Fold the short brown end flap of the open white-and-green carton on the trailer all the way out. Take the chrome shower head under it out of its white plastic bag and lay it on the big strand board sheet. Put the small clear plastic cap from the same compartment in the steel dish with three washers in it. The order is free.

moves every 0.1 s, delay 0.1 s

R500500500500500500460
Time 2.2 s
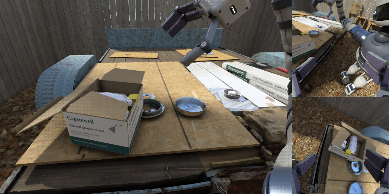C527 R517515344432571517485463592120e587533323 L440521259584542535545483412120e400515174

R494504505498501501460
R485510512496502503460
R475518521493503504500
R469523527491504506500
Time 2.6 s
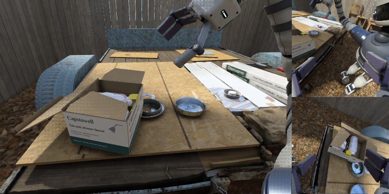C527 R512518348430570515487468594107e587533323 L440521259584542535545483412120e400515174

R465526530490505507460
R464526531490506508460
R463526532490506508460
R462527532490506508460
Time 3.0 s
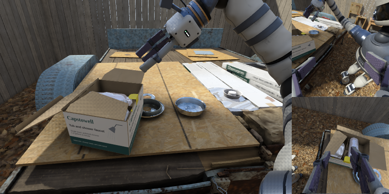C527 R497529360425566509496482598031e584533325 L440521259584542535545483412120e400515174

R462527532490507507469
R463527531490507507500
R464528527492506507500
R467530520494504506500
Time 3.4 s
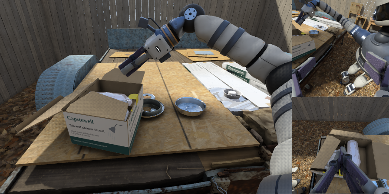C527 R484538371421561506504495600000e578531328 L440521259584542535545483412120e400515174

R471531512496503504500
R475533506
R477533502
R480531499
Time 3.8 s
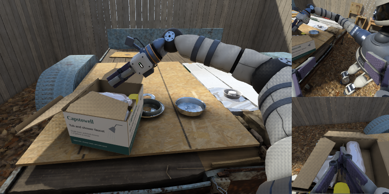C527 R472551376419558505506500600000e572530332 L440521259584542535545483412120e400515174

R485521498
R493510499
hold
hold
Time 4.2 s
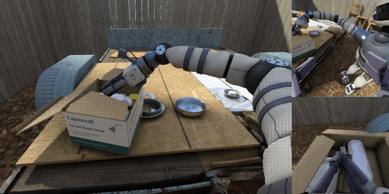C527 R468558375418558506507500600000e569531333 L440521259584542535545483412120e400515174

hold
R496507495
R493512489
R493507481
R495496474
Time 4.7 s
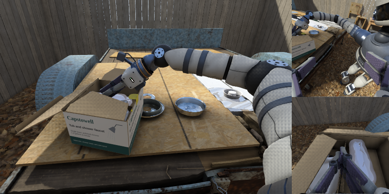C527 R466561373418558506507500600000e569532333 L440521259584542535545483412120e400515174

R497485469
R497478467
R498475467499501500500
R498476466499502500500
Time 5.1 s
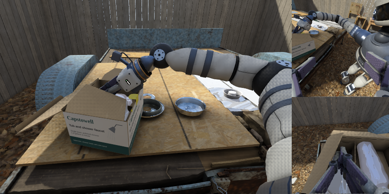C527 R465556362418557507508499600000e573531331 L440521259584542535545483412120e400515174

R499482464500503500500
R499490461500503500500
R498501460500502500500
R496510463499502500500
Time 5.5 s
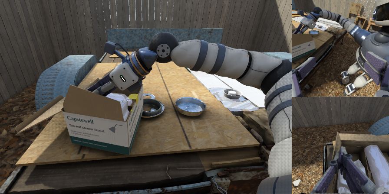C527 R464549348419557510512499599000e576530330 L440521259584542535545483412120e400515174

R496516471
R497516479
R498510488
R499504496
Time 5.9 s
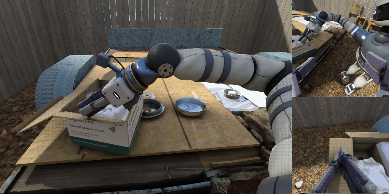C527 R463554336419557512514500599000e576531330 L440521259584542535545483412120e400515174

hold
R500500500500500500500
hold
hold
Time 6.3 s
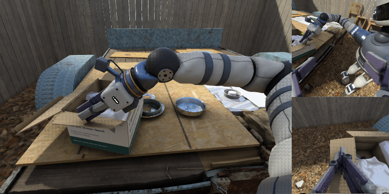C527 R463555334419557511514500599000e576531330 L440521259584542535545483412120e400515174

hold
R501493504499501496540
R502485508498502492540
R501479512497503488540
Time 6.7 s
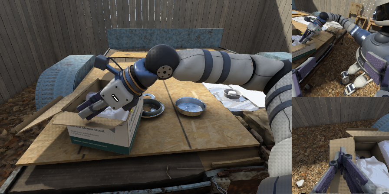C527 R463553335421560512515500599000e576530330 L440521259584542535545483412120e400515174

R499481514496504486540
R493488520495505484540
R488498525495505483531
R485507528496505483500
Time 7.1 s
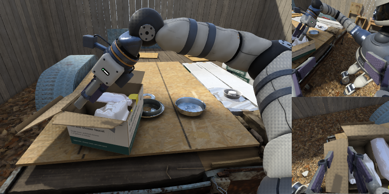C527 R462547342435575511520503598044e567521332 L440521259584542535545483412120e400515174

R484510531496505483500
R484511532496506484500
R484511531496506484500
R485510528497505485500
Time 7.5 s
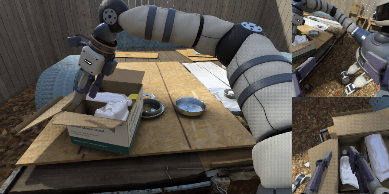C527 R455550354455589509528505596047e548513334 L440521259584542535545483412120e400515174

R486509525498504487500
R489507520499503490500
R492506515499503492500
R496504510
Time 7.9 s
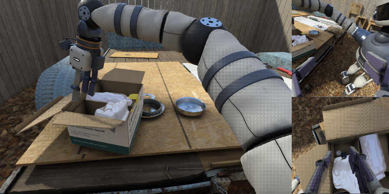C527 R450554364472596506533504594047e526512332 L440521259584542535545483412120e400515174

R498502504
hold
hold
hold
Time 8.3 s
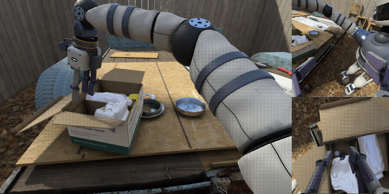C527 R450554365473596506534503594047e524512331 L440521259584542535545483412120e400515174

R500508501500499499495 L507492511504498497490
R500515501500498497500 L514484522509496494500
R500519502500497497500 L520477530513495492500
R500519501500497497500 L521475533515494490500
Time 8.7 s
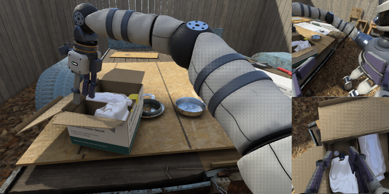C527 R450558365475597506532502595042e524513332 L444517264584535540547487413120e400515175

R500521501500497497500 L521473535515492489500
R500523501500497496500 L520473537515490489500
R500525502500496496500 L518474537514489489500e497508516
R501524501500496497500 L515476537512487489500
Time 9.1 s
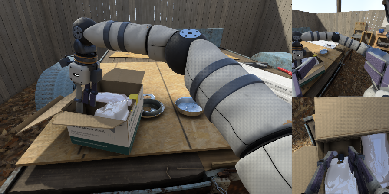C527 R450566365480598505528501596042e522516332 L452507279583515554555497417120e400515181

R502521500500497496500 L512479536510485489500
R505517499500499496500 L510483536508484490500
R506515499499499495500 L508489536506483491500
R507515499499500495500 L505496536503481492500
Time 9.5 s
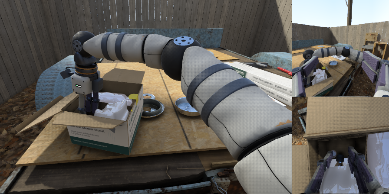C527 R451574365485599504525500597042e520520333 L457499293572497570570499428110e400517188

R507511498499500496500 L503503533500480494500
R508506497499500496500 L502509530497480496500
R510503497499500496500 L501516525494481499500
R510504498499500496500 L500522522492482501500
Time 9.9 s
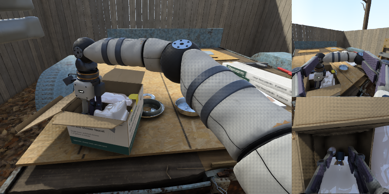C527 R454578365491600502524500597042e520521333 L459501306551493586585493448110e401513195

R511503498499500496500 L498528517490483503500
R511502497499500496500 L499531513489484504500
R509503498499500496500 L499535508487485506500
R505507499499500497500 L499536504486487507500
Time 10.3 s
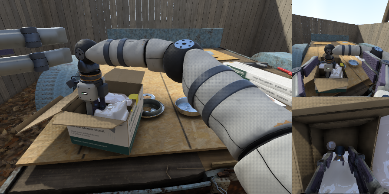C527 R458580364496600501524500597042e521521334 L458512313531507595595491470110e408502198

R501509500499500498500 L498536500485488508500e535460504
R499510500e494500499 L498535497486490508500
R497508501500500499500e494500498 L499529497488491507500e529474506
R496505501 L499523497490493506500e523483506
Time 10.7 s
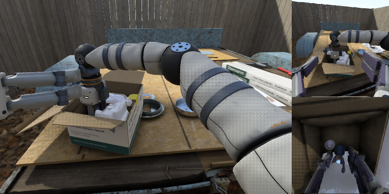C527 R458584364499600500525500597042e520523334 L457526313515526595599497485110e419489201

R498505500 L499516498493496503500e515492504
L500503499e508493500
Le503497501
hold
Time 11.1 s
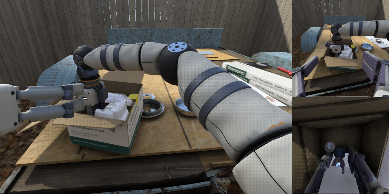C527 R458584364499600500524500597042e518523333 L457530312510534594599500490110e425484202

hold
R500500500500500500490
R500500500500500500490
R500500500500500500490
hold
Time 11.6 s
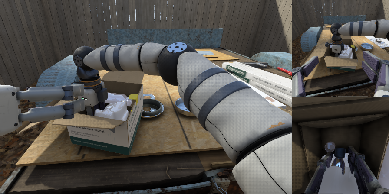C527 R458584364499600500524500597042e518523333 L457531312510534594599500490110e425484202

R500500500500500500490
R500500500500500500490
R500500500500500500490
R500500500500500500490
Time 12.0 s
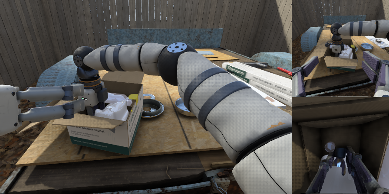C527 R458584364499600500524500597029e518523333 L457531312510534594599500490110e425484202

R500500500500500500490
R500500500500500500490
hold
hold
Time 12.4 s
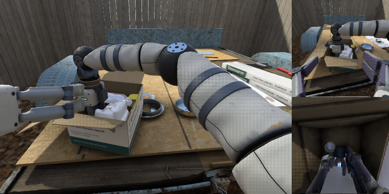C527 R458584364499600500524500597028e518523333 L457531312510534594599500490110e425484202

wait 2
R496487501501500503500 L501502502e498503503
R493474502501500506500 L501504503499500501500e497505505
R493461502502500508500 L501506504e496506506
R496457502502500507500 L501505503e495507506
R497451502502502507500 L501505504e495507506
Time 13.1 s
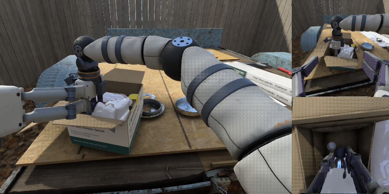C527 R456573364491600503524500597028e522517333 L458532313509535593599500490110e424486204

R497450502502504507500 L501505504e495507506
R500460502501510506500 L501506504499500500500e495507506
R502475503501516503500 L501506503e495507506
R504487503501519501500 L500506504
